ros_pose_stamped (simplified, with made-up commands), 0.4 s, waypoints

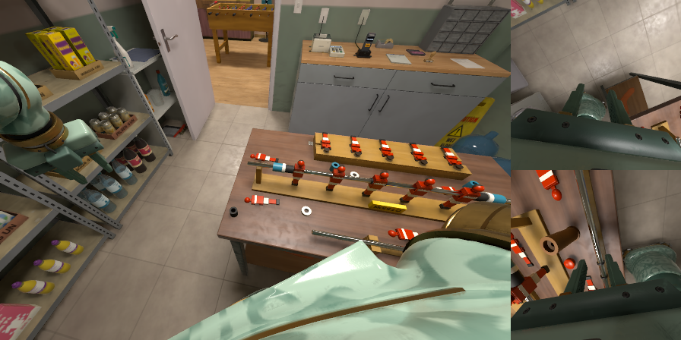R -29 -611 83, 16 -11 -98, -81 55 -19, 34. L 500 219 213, 19 6 -98, 32 -95 0, 42. Base. Head -23 50. Camera 125 -30 521, 59 -25 -77, -39 -92 0
right_pose: {position: {x: -0.0292, y: -0.6113, z: 0.0828}, orientation: {x: -0.465, y: 0.880, z: -0.087, w: 0.044}}
right_gripper: {position: 0.0343}
left_pose: {position: {x: 0.4996, y: 0.2187, z: 0.2132}, orientation: {x: -0.981, y: -0.164, z: -0.099, w: 0.015}}
left_gripper: {position: 0.0423}
base: {forward: 0.0000, left: 0.0000, turn_left: 0.000}
head: {pan: -0.401, tilt: 0.880}

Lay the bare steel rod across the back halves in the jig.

right_pose: {position: {x: -0.0270, y: -0.6117, z: 0.0423}, orientation: {x: -0.464, y: 0.880, z: -0.087, w: 0.044}}
right_gripper: {position: 0.0335}
left_pose: {position: {x: 0.4995, y: 0.2186, z: 0.2132}, orientation: {x: -0.981, y: -0.164, z: -0.099, w: 0.015}}
left_gripper: {position: 0.0428}
base: {forward: 0.0001, left: 0.0001, turn_left: 0.000}
